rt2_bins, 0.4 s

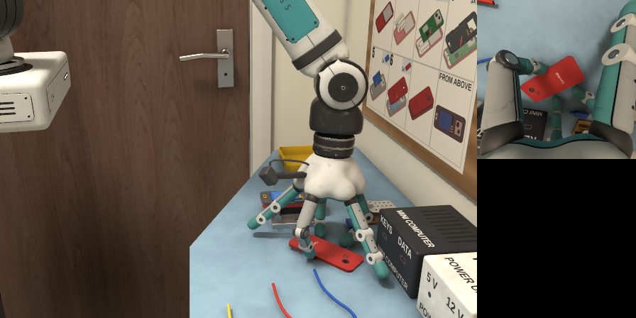R 565 -249 9, -8 -6 -99, 78 62 -10, 58, tips 0 -38 139, 111 -36 131, 21 29 138, -21 29 138, -111 -36 131. Camera 301 -857 400, 20 91 -35, 98 -21 -1

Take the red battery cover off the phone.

0 128 128 142 128 128 128 194 128 139 122 125 128 131 121 118 123 135 118 123 131 128 131
